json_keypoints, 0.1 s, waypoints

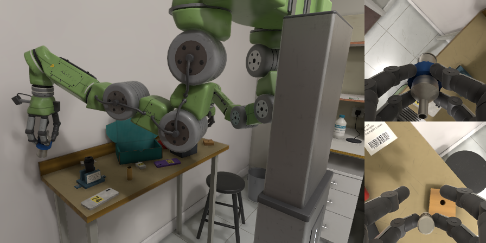R 535 -458 130, 40 -29 -87, -59 -81 0, 35, tips 18 -26 146, 18 25 147, -18 14 143, -18 -13 143. L 571 385 236, 13 5 -99, 68 -73 5, 14, tips 21 12 144, 18 -18 146, -18 -18 146, -18 17 146. Base. Camera -245 622 492, 64 -73 -25, -75 -66 2
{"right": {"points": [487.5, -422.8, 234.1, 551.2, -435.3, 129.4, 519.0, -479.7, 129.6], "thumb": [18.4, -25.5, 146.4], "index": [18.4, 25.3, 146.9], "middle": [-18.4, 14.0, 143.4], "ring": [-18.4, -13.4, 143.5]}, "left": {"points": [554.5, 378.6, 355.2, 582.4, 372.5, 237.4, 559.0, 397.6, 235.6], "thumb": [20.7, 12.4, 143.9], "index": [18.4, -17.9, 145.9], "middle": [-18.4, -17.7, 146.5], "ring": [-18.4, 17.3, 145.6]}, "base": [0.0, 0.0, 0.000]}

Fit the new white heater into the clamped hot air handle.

{"right": {"points": [490.5, -377.6, 257.0, 554.3, -381.2, 151.8, 528.2, -429.5, 152.0], "thumb": [18.4, -25.6, 146.3], "index": [18.4, 25.4, 146.9], "middle": [-18.4, -3.4, 135.1], "ring": [-18.4, 4.0, 135.1]}, "left": {"points": [554.4, 378.9, 355.6, 577.9, 377.4, 237.5, 563.4, 392.9, 236.3], "thumb": [17.7, -16.1, 126.2], "index": [18.4, 28.2, 113.9], "middle": [-18.4, 26.4, 115.3], "ring": [-18.4, -26.6, 115.6]}, "base": [-0.5, -0.3, 0.000]}
